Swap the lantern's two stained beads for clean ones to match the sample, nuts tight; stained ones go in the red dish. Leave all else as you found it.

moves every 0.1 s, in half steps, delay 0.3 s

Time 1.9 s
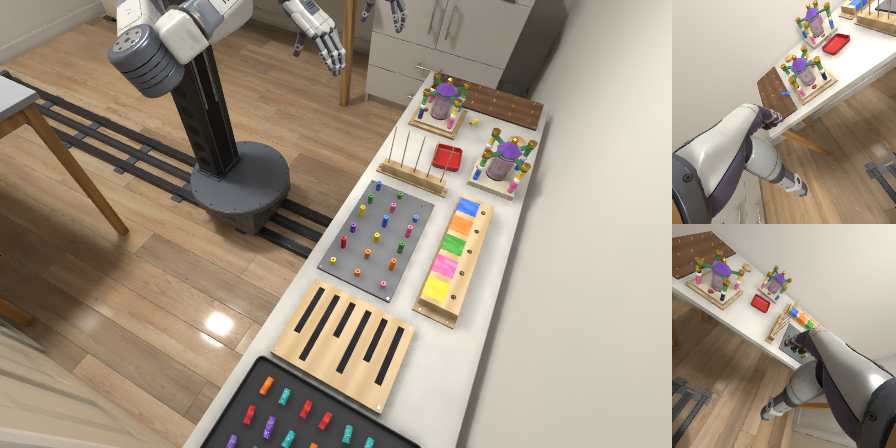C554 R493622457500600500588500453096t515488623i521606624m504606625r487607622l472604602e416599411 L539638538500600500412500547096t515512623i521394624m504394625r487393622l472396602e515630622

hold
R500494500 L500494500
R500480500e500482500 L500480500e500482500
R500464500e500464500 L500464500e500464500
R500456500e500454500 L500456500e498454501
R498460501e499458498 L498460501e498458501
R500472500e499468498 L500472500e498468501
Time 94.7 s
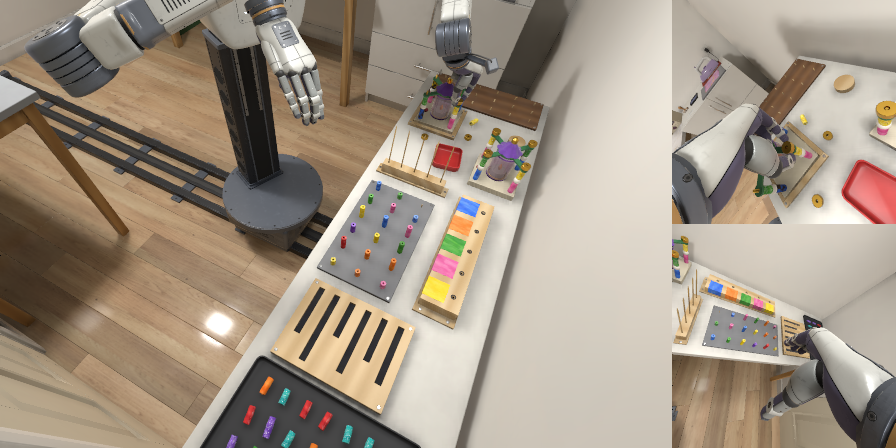C554 R485612404500600500560500420096t515488623i521606624m504606625r487607622l472604602e395588395 L590654468500600500415500447013t514473624i515435626m507455563r490457556l478459551e579583533

L500500500500612500500i500501500m500501504r500501507
L500498500498612501500m500499504r500501505l501501504e492504607
L501498502497606500500m500500502r500501503l500500502
L501498502497598500500m500500502r500500501l500500501
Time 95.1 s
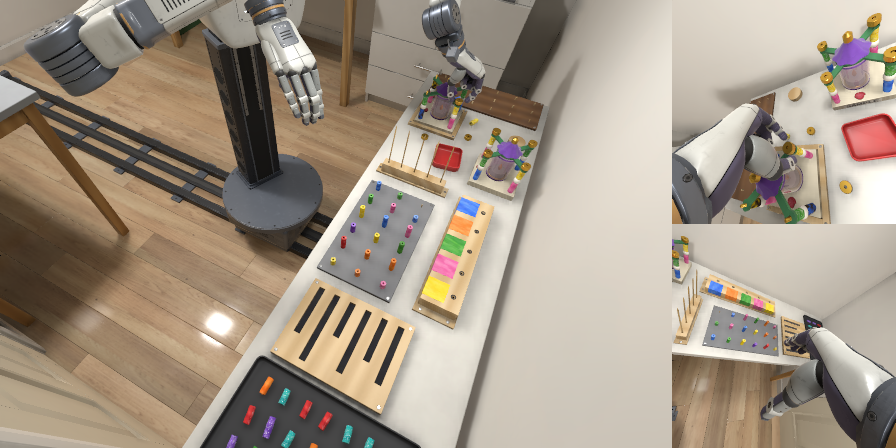C554 R485611404500600500560500420096t515488623i521606624m504606625r487607622l472604602e395588395 L590653468500600501403499524015t515475624i515431625m507456570r490459562l479460557e579582553

L501500502498590501500m500500502r500500501
L503500500498578501500
L502500499498570501500m500500502e495496516
L503500500500568500500
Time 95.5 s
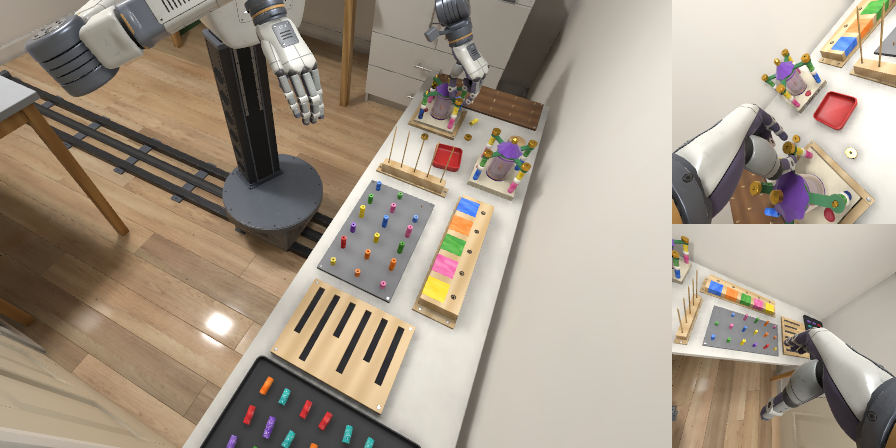C554 R485611404500600500560500420096t515488623i521606624m504606625r487607622l472604602e395588395 L590653468500600501444499583015t515474624i515432625m507456572r490460566l479461559e577584569

L503498500500568500500
L503500500500568500500
L502500499498570501500
L499500498498578501500
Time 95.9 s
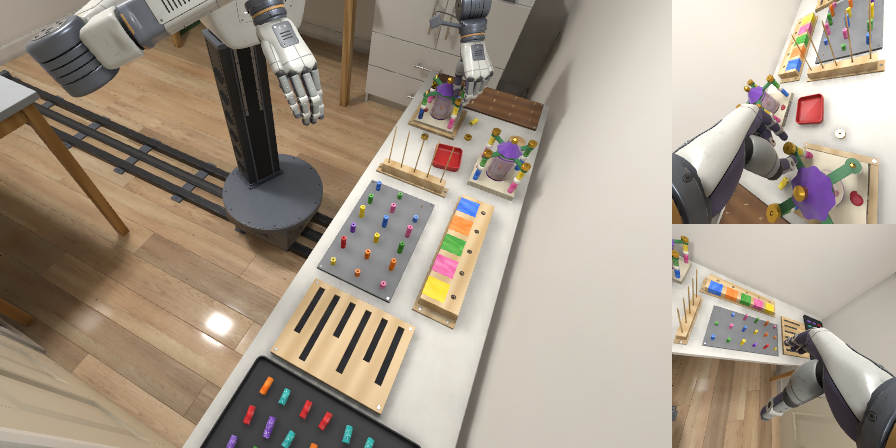C554 R485611404500600500560500420096t515488623i521606624m504606625r487607622l472604602e395588395 L590653468500600501490499599015t515474624i515432625m507456574r490460566l479461559e577584570

L499500498500586500500
L499500498499596498500
L499500498500606500500
L500502500500612500500e508510393
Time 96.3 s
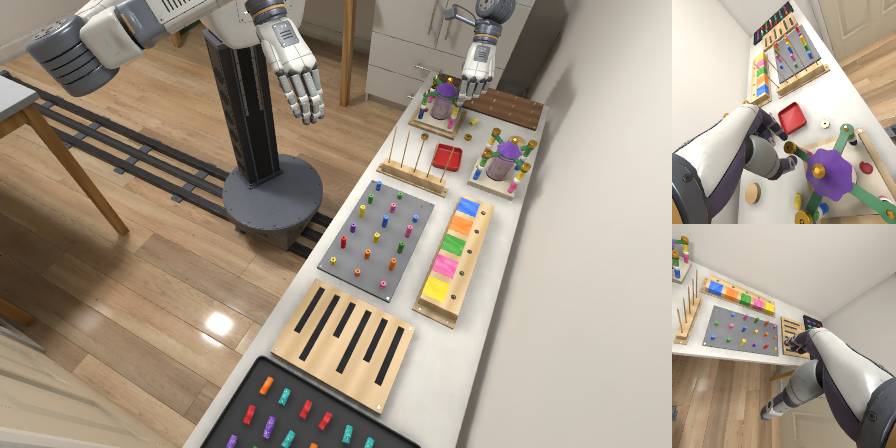C554 R485611404500600500560500420096t515488623i521606624m504606625r487607622l472604602e395588395 L590653468500600501544499590015t515474624i515432625m507456574r490460566l479461559e578587563

L500502500500614500500
L500502500500614500500e493504387
L500504500502614499500
L500504500502614499500e478496400
